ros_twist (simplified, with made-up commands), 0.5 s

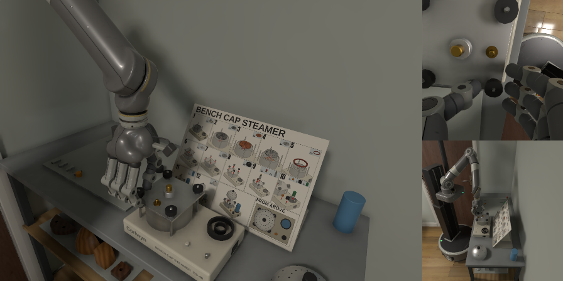R 431 -5 941, 0 0 -100, -88 -48 0, 35, tips 0 -30 176, 30 27 178, 0 28 179, -30 27 178. Base. Camera 282 -511 1342, 51 73 -45, 84 -54 7

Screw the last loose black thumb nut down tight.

twist: {linear: {x: -0.003, y: -0.003, z: 0.018}, angular: {x: 0.00, y: 0.00, z: 1.20}}
gripper: {position: 0.035}
thumb: {thumb_x: 0.000, thumb_y: 0.000, thumb_z: 0.000}
index: {index_x: 0.000, index_y: 0.001, index_z: 0.002}
middle: {middle_x: 0.000, middle_y: 0.000, middle_z: 0.000}
ring: {ring_x: 0.000, ring_y: 0.000, ring_z: 0.000}
cmd_vel: {linear: {x: 0.000, y: 0.000}, angular: {z: 0.000}}
